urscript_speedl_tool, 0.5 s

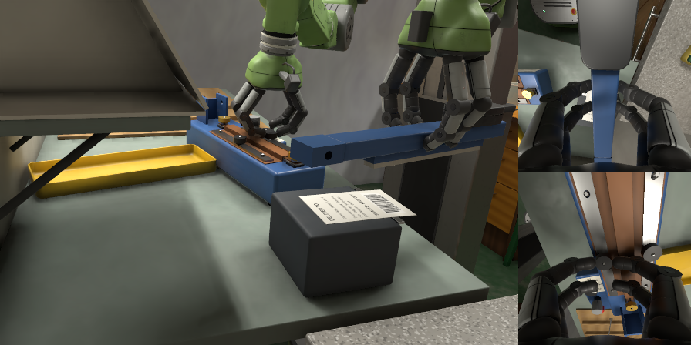R 24 218 795, -6 99 16, -94 0 -35, 20, tips 18 -18 131, 18 18 131, -18 18 131, -18 -18 131. L 203 132 518, 0 100 0, 52 0 -86, 29, tips 19 22 146, 18 -23 146, -18 -23 146, -18 22 146. Base. Camera 292, 2 35 94, 100 -5 0

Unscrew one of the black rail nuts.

speedl(in_tool([0.001, 0.000, 0.000, 0.01, -0.01, 0.03]), a=5) # right
rq_move(251) # right
set_thumb([0.000, 0.008, -0.008]) # right
set_index([0.000, -0.018, -0.011]) # right
set_middle([0.000, -0.018, -0.012]) # right
set_ring([0.000, 0.017, -0.011]) # right
speedl(in_tool([0.000, 0.000, 0.000, 0.00, 0.00, 0.00]), a=5) # left
rq_move(226) # left
set_thumb([0.000, 0.000, 0.000]) # left
set_index([0.000, 0.000, 0.000]) # left
set_middle([0.000, 0.000, 0.000]) # left
set_ring([0.000, 0.000, 0.000]) # left
set_base([0.000, 0.000, 0.000])
